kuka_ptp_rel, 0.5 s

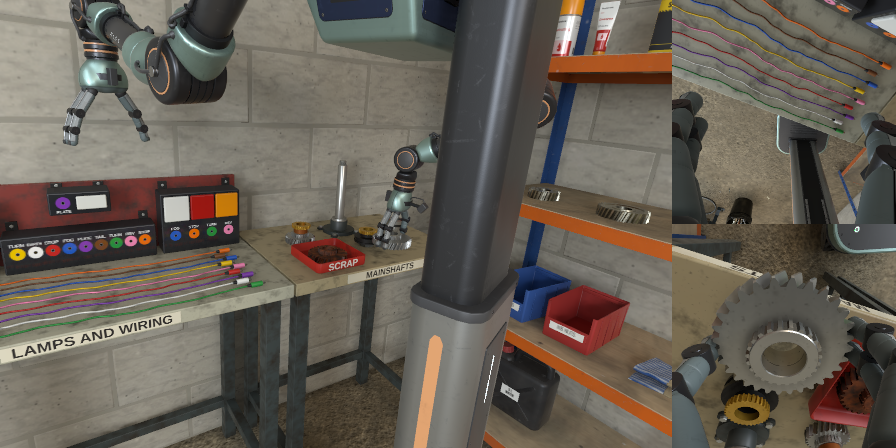R joints -37 37 103 32 -58 -81, 238 -408 68, 10 1 -99, 0 100 1, 101, tips 0 -61 146, 12 57 147, -12 58 147. L joints 42 -6 72 -5 -115 92, 607 185 340, 0 0 -100, 0 -100 0, 126, tips 0 75 145, 12 -74 147, -12 -74 147. Torso joints 918. Base. Camera -284 598 449, 56 -77 -30, -80 -60 6

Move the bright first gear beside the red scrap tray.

R: PTP_REL {A1 8.40, A2 -13.36, A3 0.77, A4 -9.22, A5 -10.24, A6 -12.54}
R: GRIP(86.4)
L: PTP_REL {A1 -0.01, A2 -0.07, A3 0.03, A4 -0.08, A5 -0.02, A6 0.01}
